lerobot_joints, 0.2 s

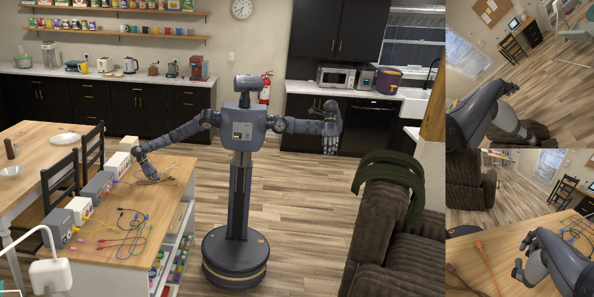R joints -33 46 45 86 96 -97 -65, 236 -523 83, -25 27 -93, 75 67 -1, 8, tips 17 30 106, 18 63 108, 6 43 74, -10 40 66, -21 39 59. L joints 8 89 34 111 91 -95 20, 409 452 473, 0 0 -100, -100 0 0, 96, tips 15 12 123, 21 -106 124, 4 -106 125, -13 -107 122, -28 -104 102. Torso joints 801. Base. Camera 2095 92 1198, -90 -10 -42, -12 99 4
{"right_j1.pos": -33.0, "right_j2.pos": 46.5, "right_j3.pos": 44.9, "right_j4.pos": 85.6, "right_j5.pos": 95.7, "right_j6.pos": -96.8, "right_j7.pos": -64.7, "right_grip.pos": 8, "right_thumb_x.pos": 17.3, "right_thumb_y.pos": 30.2, "right_thumb_z.pos": 106.1, "right_index_x.pos": 17.8, "right_index_y.pos": 63.4, "right_index_z.pos": 107.7, "right_middle_x.pos": 6.4, "right_middle_y.pos": 43.2, "right_middle_z.pos": 73.7, "right_ring_x.pos": -9.9, "right_ring_y.pos": 40.2, "right_ring_z.pos": 65.8, "right_little_x.pos": -21.4, "right_little_y.pos": 38.9, "right_little_z.pos": 59.5, "left_j1.pos": 8.0, "left_j2.pos": 88.6, "left_j3.pos": 34.1, "left_j4.pos": 111.0, "left_j5.pos": 90.7, "left_j6.pos": -95.2, "left_j7.pos": 20.3, "left_grip.pos": 100, "left_thumb_x.pos": 15.0, "left_thumb_y.pos": 12.0, "left_thumb_z.pos": 123.1, "left_index_x.pos": 21.1, "left_index_y.pos": -105.7, "left_index_z.pos": 124.2, "left_middle_x.pos": 4.0, "left_middle_y.pos": -106.2, "left_middle_z.pos": 125.3, "left_ring_x.pos": -12.6, "left_ring_y.pos": -106.9, "left_ring_z.pos": 121.5, "left_little_x.pos": -28.2, "left_little_y.pos": -104.4, "left_little_z.pos": 102.2, "t1.pos": 800.9, "forward.pos": 0.0, "left.pos": 0.0, "turn_left.pos": 0.0}

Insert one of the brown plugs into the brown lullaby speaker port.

{"right_j1.pos": -33.0, "right_j2.pos": 46.5, "right_j3.pos": 44.9, "right_j4.pos": 85.6, "right_j5.pos": 95.8, "right_j6.pos": -96.8, "right_j7.pos": -64.6, "right_grip.pos": 9, "right_thumb_x.pos": 17.3, "right_thumb_y.pos": 30.2, "right_thumb_z.pos": 106.1, "right_index_x.pos": 17.5, "right_index_y.pos": 63.8, "right_index_z.pos": 107.6, "right_middle_x.pos": 6.3, "right_middle_y.pos": 43.5, "right_middle_z.pos": 73.4, "right_ring_x.pos": -9.9, "right_ring_y.pos": 40.2, "right_ring_z.pos": 65.8, "right_little_x.pos": -21.0, "right_little_y.pos": 39.0, "right_little_z.pos": 59.4, "left_j1.pos": 7.9, "left_j2.pos": 88.7, "left_j3.pos": 34.0, "left_j4.pos": 111.0, "left_j5.pos": 90.7, "left_j6.pos": -95.1, "left_j7.pos": 20.3, "left_grip.pos": 100, "left_thumb_x.pos": 15.0, "left_thumb_y.pos": 12.0, "left_thumb_z.pos": 123.1, "left_index_x.pos": 21.1, "left_index_y.pos": -105.6, "left_index_z.pos": 124.2, "left_middle_x.pos": 4.0, "left_middle_y.pos": -106.2, "left_middle_z.pos": 125.3, "left_ring_x.pos": -12.6, "left_ring_y.pos": -106.9, "left_ring_z.pos": 121.5, "left_little_x.pos": -28.2, "left_little_y.pos": -104.4, "left_little_z.pos": 102.2, "t1.pos": 800.8, "forward.pos": -53.9, "left.pos": 0.0, "turn_left.pos": 0.0}
